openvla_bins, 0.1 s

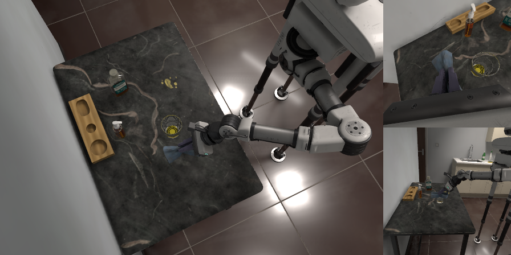R -34 72 1242, -70 33 63, -14 -93 34, 9. Base. Camera 2102, 2 -34 -94

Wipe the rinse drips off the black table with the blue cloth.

124 109 134 128 129 136 10 128 128 128
